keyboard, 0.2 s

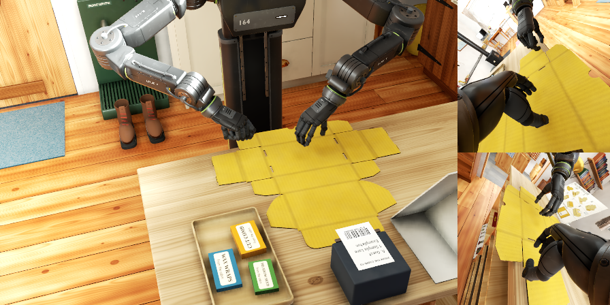R -27 862 1147, 14 99 -4, 94 -14 -30, 15, tips 14 19 91, 15 58 92, 5 37 63, -8 34 56, -18 33 50. L 167 844 1127, 0 100 1, 92 0 38, 53, tips 13 -7 105, 18 -72 105, 3 -72 105, -10 -73 102, -23 -74 92. Base. Camera 896, -4 62 79, 100 7 0

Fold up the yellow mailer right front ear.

R> f2 w1 x1 L> f18 w1
